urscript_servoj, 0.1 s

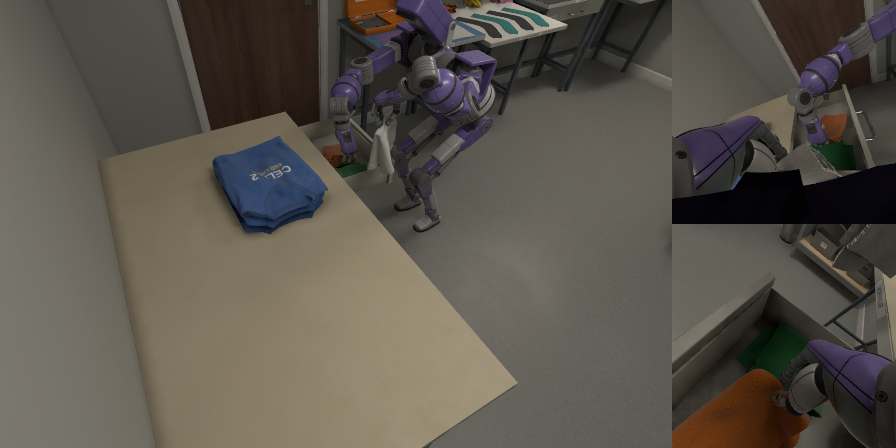R joints 122 -10 -84 39 91 -78 -43, 604 110 727, 0 -36 -93, 0 93 -36, 1, tips 19 41 123, 21 59 125, 4 56 124, -13 52 122. L joints 132 47 -42 58 93 -108 -42, 591 335 1013, 0 0 -100, -50 87 0, 4, tips 14 -41 123, 20 -60 125, 5 -60 125, -13 -55 122. Torso joints 221. Base. Camera 1278 1221 1697, -34 -59 -73, -88 48 2
servoj([2.1237, -0.1682, -1.4612, 0.6737, 1.5877, -1.3546, -0.7550]) # right
rq_move(252) # right
set_thumb([0.019, 0.041, 0.123]) # right
set_index([0.021, 0.059, 0.125]) # right
set_middle([0.004, 0.056, 0.124]) # right
set_ring([-0.013, 0.052, 0.122]) # right
servoj([2.3064, 0.8244, -0.7389, 1.0192, 1.6266, -1.8916, -0.7384]) # left
rq_move(245) # left
set_thumb([0.014, -0.041, 0.123]) # left
set_index([0.020, -0.060, 0.125]) # left
set_middle([0.005, -0.060, 0.125]) # left
set_ring([-0.013, -0.055, 0.122]) # left
set_torso([0.221])
set_base([0.000, 0.000, 0.0000])

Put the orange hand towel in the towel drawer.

servoj([2.1069, -0.1820, -1.4576, 0.6546, 1.5806, -1.3325, -0.7650]) # right
rq_move(255) # right
set_thumb([0.017, 0.058, 0.116]) # right
set_index([0.020, 0.047, 0.121]) # right
set_middle([0.004, 0.052, 0.123]) # right
servoj([2.3070, 0.8244, -0.7387, 1.0196, 1.6267, -1.8916, -0.7373]) # left
rq_move(255) # left
set_thumb([0.018, -0.058, 0.116]) # left
set_index([0.020, -0.049, 0.121]) # left
set_middle([0.005, -0.054, 0.123]) # left
set_ring([-0.013, -0.056, 0.121]) # left
set_base([0.000, 0.000, 0.0003])
